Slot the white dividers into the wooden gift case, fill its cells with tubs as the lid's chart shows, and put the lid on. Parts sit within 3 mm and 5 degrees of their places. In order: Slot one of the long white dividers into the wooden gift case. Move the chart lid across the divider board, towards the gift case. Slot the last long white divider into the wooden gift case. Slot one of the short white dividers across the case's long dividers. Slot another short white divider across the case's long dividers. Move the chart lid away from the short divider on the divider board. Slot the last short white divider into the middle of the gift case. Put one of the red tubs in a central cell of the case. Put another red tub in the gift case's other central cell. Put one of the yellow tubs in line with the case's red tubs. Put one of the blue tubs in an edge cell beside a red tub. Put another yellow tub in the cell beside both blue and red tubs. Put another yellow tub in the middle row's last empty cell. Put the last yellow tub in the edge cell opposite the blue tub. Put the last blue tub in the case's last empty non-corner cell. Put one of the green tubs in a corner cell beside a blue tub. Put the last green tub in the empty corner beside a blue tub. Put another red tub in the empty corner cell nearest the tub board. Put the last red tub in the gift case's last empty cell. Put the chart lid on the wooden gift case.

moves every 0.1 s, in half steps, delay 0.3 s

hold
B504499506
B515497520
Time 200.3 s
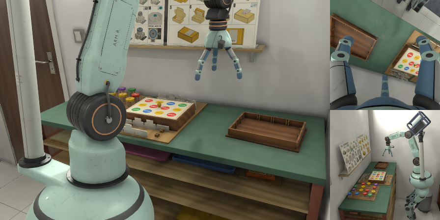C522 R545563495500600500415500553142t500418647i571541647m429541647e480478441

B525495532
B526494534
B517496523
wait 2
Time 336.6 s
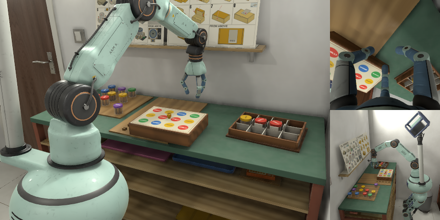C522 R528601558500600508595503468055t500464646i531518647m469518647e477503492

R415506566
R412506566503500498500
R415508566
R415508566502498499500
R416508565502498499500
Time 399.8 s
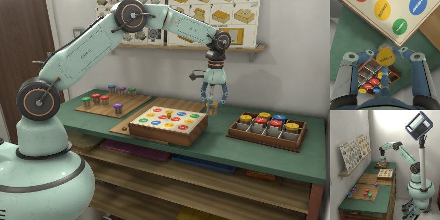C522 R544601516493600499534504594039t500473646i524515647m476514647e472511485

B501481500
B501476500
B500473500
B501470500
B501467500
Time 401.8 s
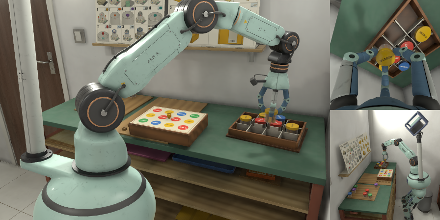C522 R596601492493600499534504594039t500473646i525514647m476514647e523511462

hold
R497514500
R494526499
R497526500
R500516500
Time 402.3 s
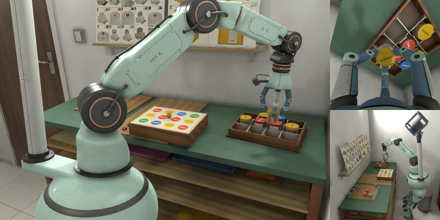C522 R597602491493600499534504594039t500473646i525514647m476514647e525512461

R498508501
R498504501
hold
hold
hold
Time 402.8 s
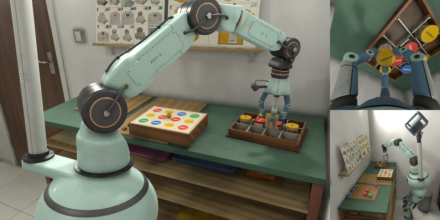C522 R597606491493600499534504594039t500473646i525514647m476514647e525512461

R504516495500506500500
R508534491500510500500
R508548494
R503550498500502500500
R498540501
R498524501t500509497i484494494m516492494
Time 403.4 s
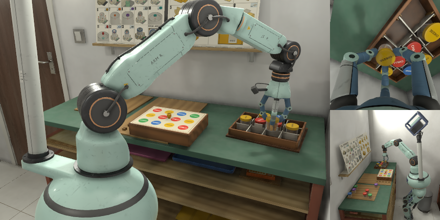C522 R597610490493600499537504593039t500473646i525514647m476514647e527514461

R500512500t500503499i494498498m506497498
Rt500499500i501500500m499501500
Rt500497500i503501500m498502500
Rt500495500i504502500m496503500
Rt500494500i504503500m496502500
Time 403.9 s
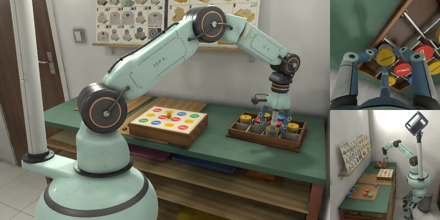C522 R598619490493600499538504592040t500473646i525515647m475514647e529518462

Rt500496500i502502500
hold
Rm500500499
hold
hold
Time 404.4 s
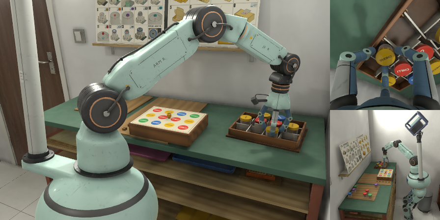C522 R598619490493600499538504592052t500466646i530517647m470517647e529518462

R500472500t500498500i501501500m498501500
R495448504
R476440525503496498500
R454450552505492496500i501500500
R438466574506488495500
R431484581508486494500
R429492582509484496500
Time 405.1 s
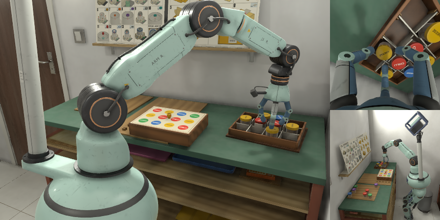C522 R595609493494600500536502593055t500464646i531518647m469518646e523510463

R428492584511484494500
R428492584510486493500
R428492584508486494500
R428494584508484494500
R429496582508484491500
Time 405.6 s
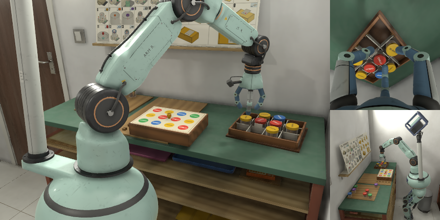C522 R576605516500600508523493597055t500464646i531518647m469518646e510501469

R428498581508486491500
R428498584507486492500
R429498582507484492500
R429500582508484491500
R429502582508486491500
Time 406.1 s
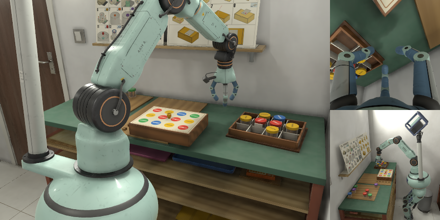C522 R558603536505599514510485598055t500464646i531518647m469518646e500498475

R428502581507486492500
R428502584507484492500
R428504584507484490500
R429508582507486490500
R428506584507486490500
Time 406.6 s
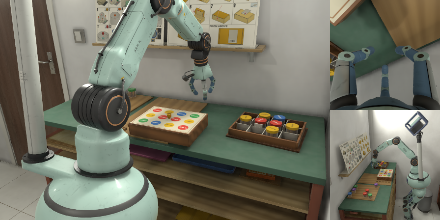C522 R538603559511597521495479598055t500464646i531518647m469518646e491498482

R429508582507486490500
R429508582507486490500
R429508582507484490500
R432506580506486491500
R441506569506488491500
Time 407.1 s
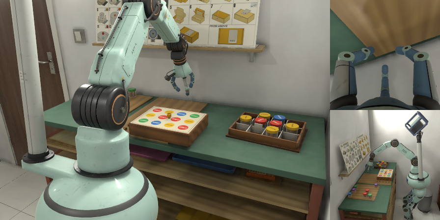C522 R519605582517594529479475595055t500464646i531518647m469518646e482503492

R450506557504490492500
R467504539504494495500
R481502522502496496500
R493500510
R498502504
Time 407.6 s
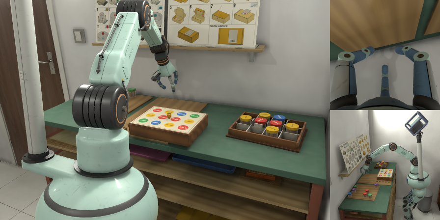C522 R501607602521591535466473590055t500464646i531518647m469518646e474513502

R500502500
hold
hold
hold
hold
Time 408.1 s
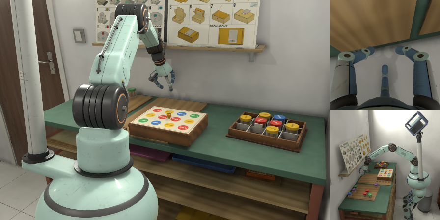C522 R499607605522591536463473589055t500464646i531518647m469518646e473515504

B500503500
B500507500
B500510500
B500513500
B500516500
B499520500
B499523500
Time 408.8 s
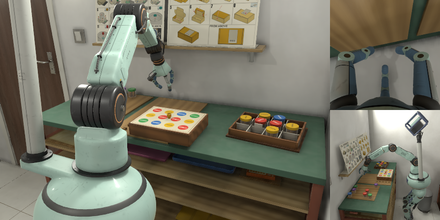C522 R496607606522591536464473589055t500464646i531518647m469518646e469514505

B500525500
B500528500
B500530499
B499532499
B499534500
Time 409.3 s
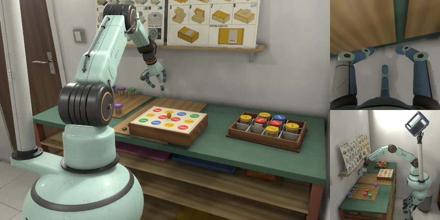C522 R487607611522591536464473589055t500464646i531518647m469518646e460514509

B500535500
B500536500
B499537500
B499538500
B499540500
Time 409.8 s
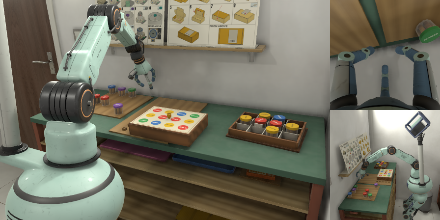C522 R469607619522591536464473589055t500464646i531518647m469518646e441514519

B500540500
B500539499
B500538499
B499538500
B499536500
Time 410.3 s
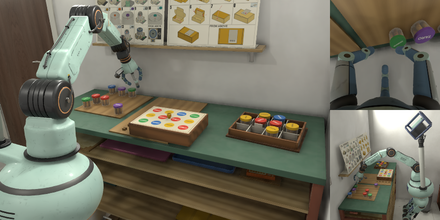C522 R452607628522591536464473589055t500464646i531518647m469518646e425514526

B499536500
B500533500
B500532500
B500529500
B499527500
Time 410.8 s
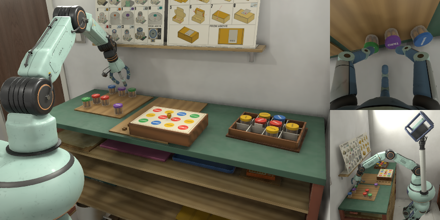C522 R434607636522591536464473589055t500464646i531518647m469518646e407514535

B499525500
B500522499
B500519499
B500516500
B500513500
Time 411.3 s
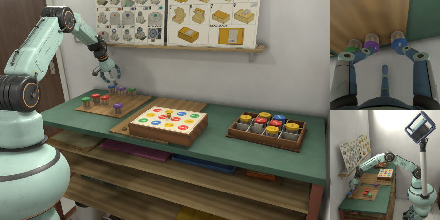C522 R420607643522591536464473589055t500464646i531518647m469518646e393514542

B500509500
B500506500
hold
hold
hold
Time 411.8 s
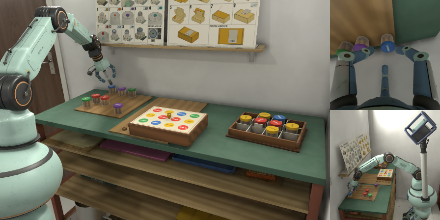C522 R413607647522591536464473589055t500464646i531518647m469518646e386514546

R502510516
R502518533
R502522529500498500500
R501518514
R501512504
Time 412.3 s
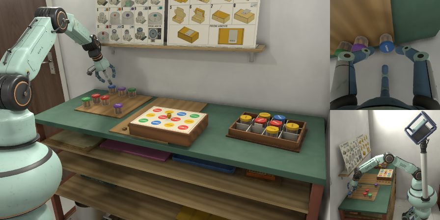C522 R412608649522591536464473589055t500464646i531518647m469518646e386519549

hold
hold
hold
R503514498
R506530495
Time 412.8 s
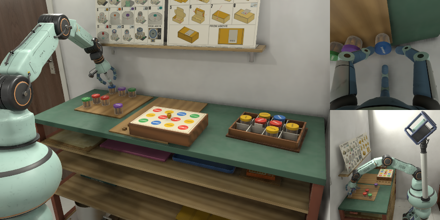C522 R413612652522591536463473589055t500464646i531518647m469518646e386522550

R506536498
R503532500
R502524499
R502516499
R500508500
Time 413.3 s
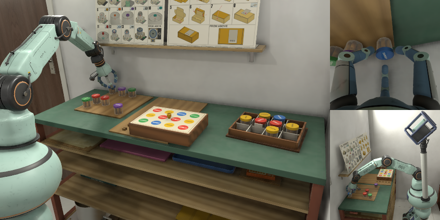C522 R413618652521591536463473589055t500464646i531518647m469518646e387524551

hold
hold
Rt500505500i495497500m504498500
hold
Ri495497500m504498500
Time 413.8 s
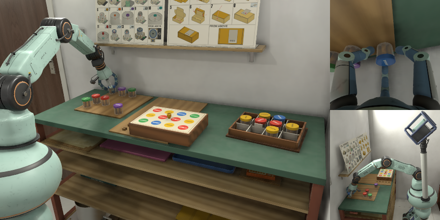C522 R414621652522591536463473589055t500464646i531518647m469518646e387526552

Rt500504500i495497500m504497500
Rt500504500i495497500m504497500
Rt500504500i495497499m504497500
Rt500502499m504498499
Rt500508497i489494495m511494496
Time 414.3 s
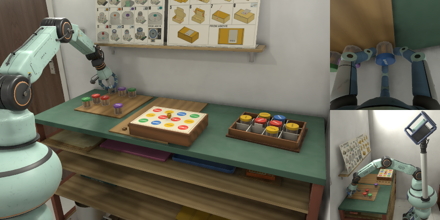C522 R414621652521591536463473589044t500470646i526515647m473515647e387525552

Rt500513495i482490491m517491492
Rt500514495i481489491m518490492
Ri482490492
hold
hold
R494478489
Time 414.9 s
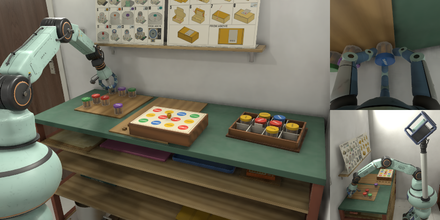C522 R414621652521591536463473589040t500472646i524513646m475514646e387525552

R488454474
R481428462
R478414451
R491414442
R512428433498502501500
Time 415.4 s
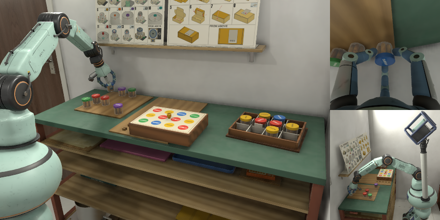C522 R412614648522591536463473589040t500472646i524513646m475514646e386520549

R544452429498504501500
R569476428498506501500
R582490429
R582492429500504500500
R580492427500506500500
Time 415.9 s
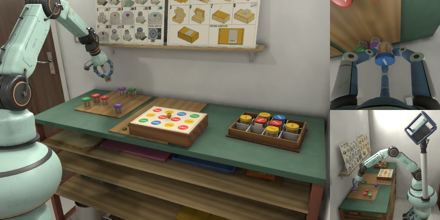C522 R416596631522591536465473590040t500472646i524513646m475514646e385500534

R579492428499506498500
R579492428497506500500
R576494425498506501500
R575496424i483489492m516491493
R577498422500504500500
